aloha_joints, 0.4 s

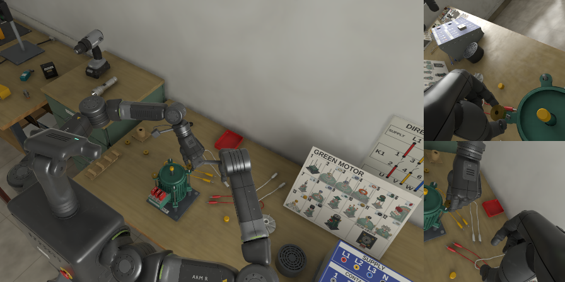R joints 129 69 -96 113 105 -73 13, 424 -252 351, 0 0 -100, 82 57 0, 20, tips 15 22 124, 15 71 125, 7 44 74, -10 40 66, -21 39 60. L joints 97 13 -85 77 117 -69 -44, 460 -84 220, 0 0 -100, 26 96 0, 10, tips 15 -30 125, 15 -65 126, 6 -45 65, -10 -42 57, -22 -41 52. Torso joints 263. Base. Camera -146 -537 1225, 57 34 -75, 56 -83 5
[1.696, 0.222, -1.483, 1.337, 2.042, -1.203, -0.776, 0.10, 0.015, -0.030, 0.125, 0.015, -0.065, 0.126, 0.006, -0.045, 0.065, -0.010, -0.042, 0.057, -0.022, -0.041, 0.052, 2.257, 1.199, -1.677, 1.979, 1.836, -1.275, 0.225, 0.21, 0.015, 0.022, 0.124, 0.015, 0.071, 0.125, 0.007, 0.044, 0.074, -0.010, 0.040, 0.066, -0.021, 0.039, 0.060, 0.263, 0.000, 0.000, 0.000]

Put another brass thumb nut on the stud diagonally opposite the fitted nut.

[1.695, 0.228, -1.483, 1.346, 2.041, -1.200, -0.773, 0.00, 0.015, -0.039, 0.123, 0.016, -0.056, 0.124, 0.006, -0.045, 0.065, -0.010, -0.042, 0.058, -0.021, -0.040, 0.053, 2.257, 1.199, -1.677, 1.979, 1.836, -1.274, 0.225, 0.21, 0.016, 0.022, 0.124, 0.015, 0.071, 0.125, 0.007, 0.044, 0.074, -0.010, 0.040, 0.066, -0.021, 0.039, 0.060, 0.263, 0.000, 0.000, 0.000]
